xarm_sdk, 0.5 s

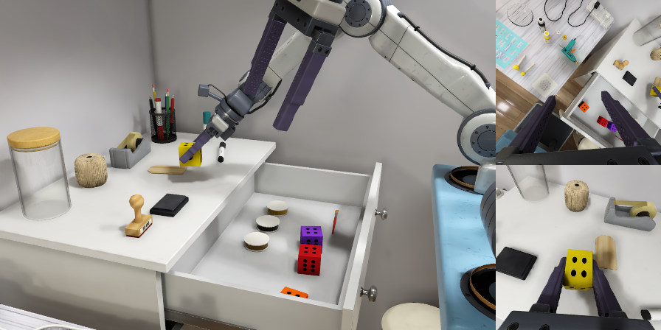R 933 -225 234, 68 19 -71, 28 -96 0, 37. L 601 195 489, 39 1 -92, 67 -69 27, 80. Camera 443 724 622, 31 -88 -37, -95 -33 0
right.set_servo_cartesian([933.3, -225.1, 234.0, 179.9, -44.6, 16.1])
right.set_gripper_position(390)
left.set_servo_cartesian([601.3, 194.5, 489.1, 163.4, -16.2, 48.5])
left.set_gripper_position(850)

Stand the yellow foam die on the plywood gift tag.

right.set_servo_cartesian([1022.6, -271.7, 203.8, 179.8, -44.8, 9.9])
right.set_gripper_position(344)
